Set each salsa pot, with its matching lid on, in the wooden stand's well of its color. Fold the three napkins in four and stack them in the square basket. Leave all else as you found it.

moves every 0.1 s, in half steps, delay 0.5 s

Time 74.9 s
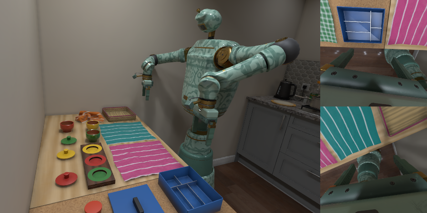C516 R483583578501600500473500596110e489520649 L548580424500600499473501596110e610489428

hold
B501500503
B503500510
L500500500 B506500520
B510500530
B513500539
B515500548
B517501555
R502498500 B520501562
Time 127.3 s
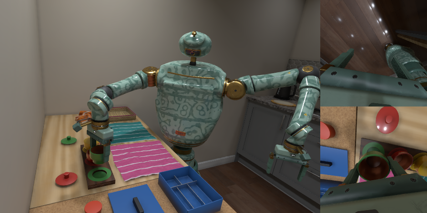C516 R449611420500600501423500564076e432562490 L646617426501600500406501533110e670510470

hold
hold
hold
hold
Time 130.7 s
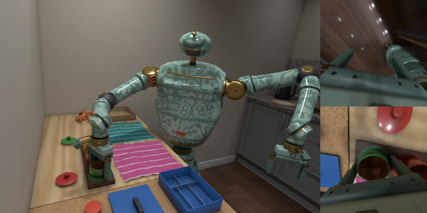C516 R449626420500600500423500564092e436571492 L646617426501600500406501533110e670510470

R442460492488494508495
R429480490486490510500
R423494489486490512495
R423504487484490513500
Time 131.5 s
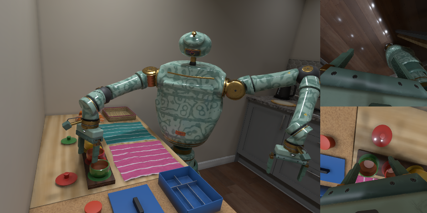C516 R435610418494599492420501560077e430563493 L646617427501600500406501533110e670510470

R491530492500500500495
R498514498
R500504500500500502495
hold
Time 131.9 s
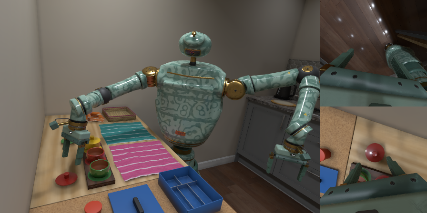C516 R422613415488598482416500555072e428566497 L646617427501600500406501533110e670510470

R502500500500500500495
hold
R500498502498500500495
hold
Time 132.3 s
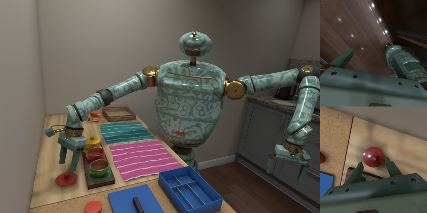C516 R419619414488598482416500555057e430568496 L646617426501600500406501533110e670510470

R500498502500500500495
hold
R500504498500500500497
R498510498
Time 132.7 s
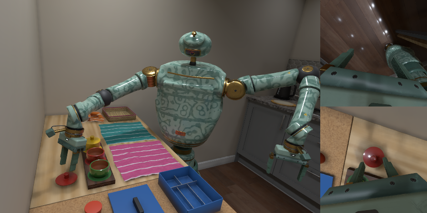C516 R419619414488598482416500555047e430568496 L646617426501600500406501533110e670510470

R498520498
R499526496
R499530494500498500497
R497528495
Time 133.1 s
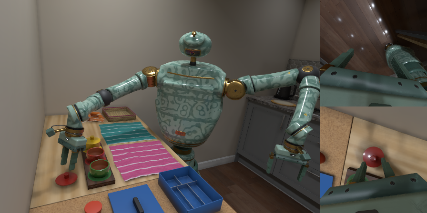C516 R419619414488597481416500555042e430568497 L646617426501600500406501533110e670510470

R496524497498500500500
R496516497
R498508500
R500502500
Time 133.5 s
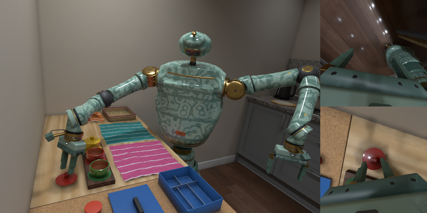C516 R419624413488597481416500555036e431569495 L646617427501600500406501533110e670510470

hold
hold
hold
hold
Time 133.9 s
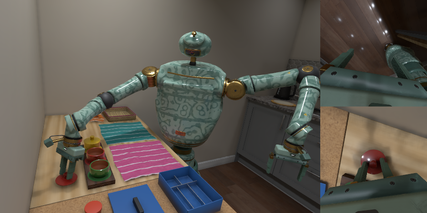C516 R418629412488597481416501554036e433571494 L646617427501600500406501533110e670510470

R500498500500500500496
hold
R500500500500500500496
hold
R500500502500500500496
R502498502
R500498502500500500496
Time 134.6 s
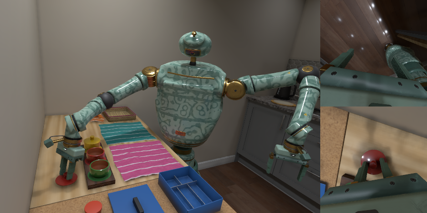C516 R418629412488597481416501554032e433571494 L646617426501600500406501533110e670510470

hold
R500500500500500500496
hold
hold
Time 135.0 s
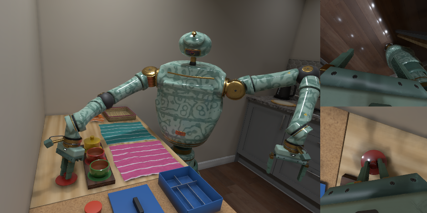C516 R418629412488597481416501554024e433571494 L646617426501600500406501533110e670510470

hold
R500482500
R500462500
R500440500
R502428502
R502424502
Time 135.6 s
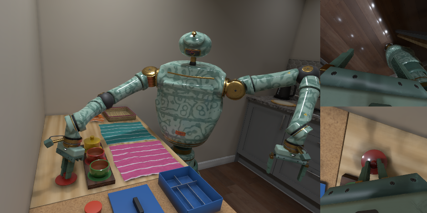C516 R418629412488597481416501554020e433571494 L646617427501600500406501533110e670510470

R503426507
R513438522
R522452540
R531474556
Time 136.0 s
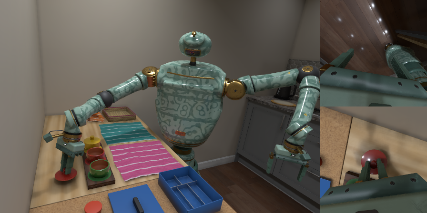C516 R418622412488597481416501554020e432569495 L646617426501600500406501533110e670510470

R536492565
R538500567
R538500567
R538502567
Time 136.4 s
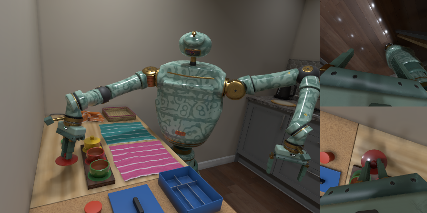C516 R419607414488597480416501554020e428563497 L646617426501600500406501533110e670510470

R538504567
R533514558
R529526547
R517530529
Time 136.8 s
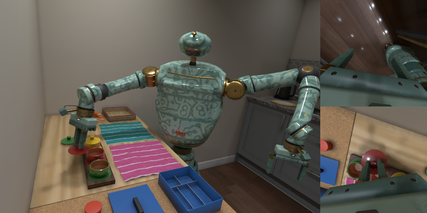C516 R426603427488597480416500554020e421563508 L646617427501600500406501533110e670510470

R506526513
R503516505
hold
hold
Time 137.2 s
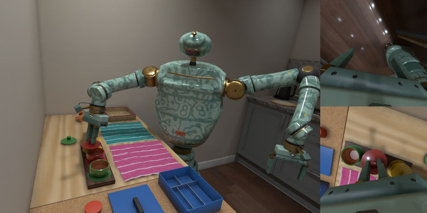C516 R433604439488597480416500554020e417562519 L646617427501600500406501533110e670510470

R500498500
hold
R500502500
R500506498
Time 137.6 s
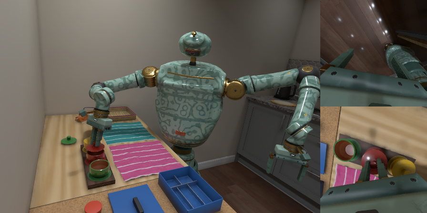C516 R436610444488597481416500554020e417564522 L646617426501600500406501533110e670510470

R500508498
R502506500
R502506500
R500506500
R500508500
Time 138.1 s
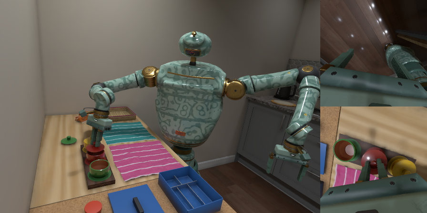C516 R436610444488597481416500554020e417564522 L646617427501600500406501533110e670510470

R500508502
R500506502
R500506502
R500506500
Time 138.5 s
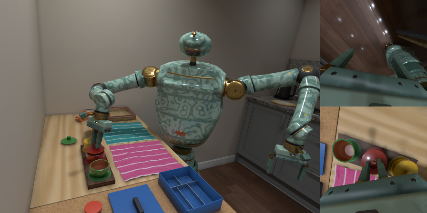C516 R437612444488597481416500554020e417565522 L646617427501600500406501533110e670510470

R500508500
R500508500
R500498500
hold
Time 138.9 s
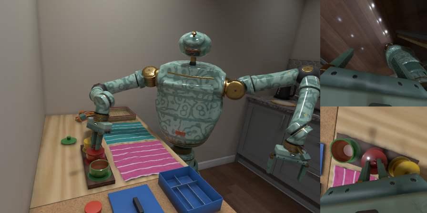C516 R437614444488597481416500554020e418566522 L646617427501600500406501533110e670510470

hold
hold
hold
hold
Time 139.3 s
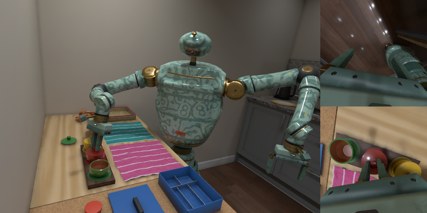C516 R437615444488597481416500554020e418566522 L646617427501600500406501533110e670510470

R500500502500500500520
hold
hold
hold
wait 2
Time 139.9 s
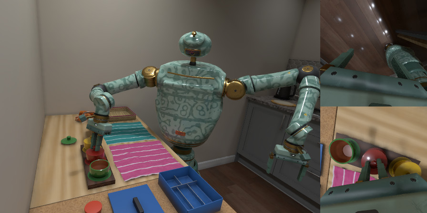C516 R437615443488597481416500554020e418566522 L646617426501600500406501533110e670510470

R500480502
R497458504
R486446514500502500500
R471446528502502498500
R452464543505504497500
R441484553507504495500
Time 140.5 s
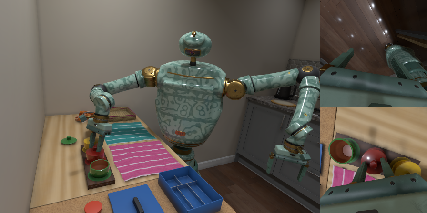C516 R436615444488597481416500554040e418566522 L646617427501600500406501533110e670510470

R438498557509504495500
R438500559507504495500
R438500559507504495500
R436502558507506495500
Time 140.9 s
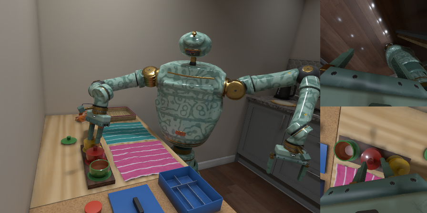C516 R433605447488598482416500555040e415560525 L646617426501600500406501533110e670510470

R436500556507506495500
R438500557507504495500
R438500557507504497500
R438502559509504497500
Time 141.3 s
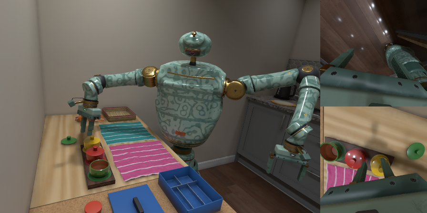C516 R420603459492599487418501558040e412554537 L646617426501600500406501533110e670510470

R438500557509504495500
R438504555507504495500
R445520552507504497500
R454540543507504497500
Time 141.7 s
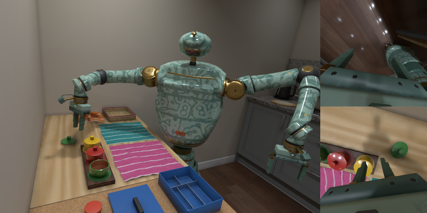C516 R406603471495600492420501561040e412548548 L646617427501600500406501533110e670510470

R471556526
R488564510
R498552502
R502534500
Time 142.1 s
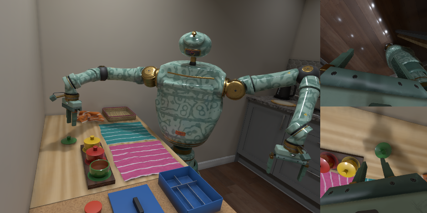C516 R392604483499600497422501563040e413543554 L646617427501600500406501533110e670510470

R502516500
hold
hold
hold
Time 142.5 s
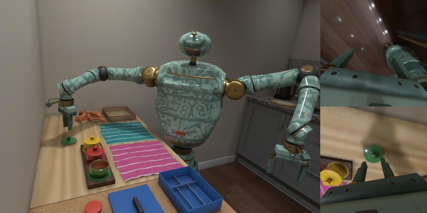C516 R386615490500600500423500564040e413544555 L646617427501600500406501533110e670510470

hold
R500506502
R500514502500500500497
R500524500
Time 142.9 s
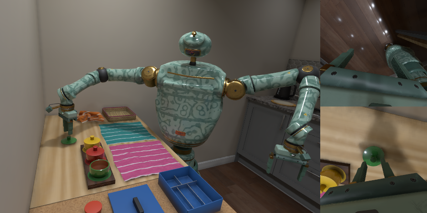C516 R386620490500600500423500564040e413546554 L646617427501600500406501533110e670510470

R502530500498500500500
R502530500
R500526500
R500520500
R500512500
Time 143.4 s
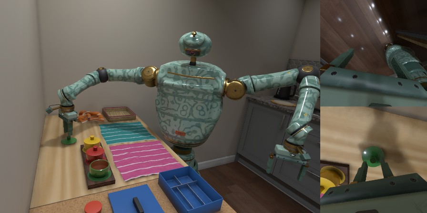C516 R386621490500600500423500564037e413546554 L646617427501600500406501533110e670510470

R500506500
hold
hold
hold
